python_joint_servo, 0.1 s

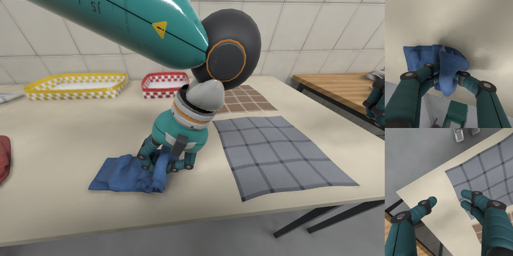R joints 62 90 -60 120 91 -79 -25, 367 -355 927, 0 -1 -100, 33 94 -1, 45, tips 0 -32 146, 12 30 147, -12 30 147. L joints 89 23 -97 98 -100 91 2, 354 64 808, 3 41 -91, -7 -91 -41, 12, tips 0 13 144, 12 -16 146, -12 -16 146. Torso joints 484. Base. Head 0 40. Camera 193 0 1050, 77 0 -64, 0 -100 0
right.servo_j([1.085, 1.573, -1.056, 2.088, 1.590, -1.380, -0.443])
right.gripper.move(0.045)
right.move_thumb(0.000, -0.032, 0.146)
right.move_index(0.012, 0.030, 0.147)
right.move_middle(-0.012, 0.030, 0.147)
left.servo_j([1.561, 0.394, -1.695, 1.706, -1.745, 1.583, 0.033])
left.gripper.move(0.012)
left.move_thumb(0.000, 0.013, 0.144)
left.move_index(0.012, -0.016, 0.146)
left.move_middle(-0.012, -0.016, 0.146)
torso.move(0.484)
base.move(0.000, 0.000, 0.000)
head.move(-0.002, 0.697)

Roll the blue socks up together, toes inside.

right.move_index(0.012, 0.031, 0.147)
right.move_middle(-0.012, 0.031, 0.147)
left.servo_j([1.560, 0.394, -1.696, 1.706, -1.746, 1.581, 0.033])
left.gripper.move(0.000)
left.move_thumb(0.000, 0.000, 0.140)
left.move_index(0.012, -0.005, 0.142)
left.move_middle(-0.012, -0.005, 0.142)
head.move(-0.003, 0.697)
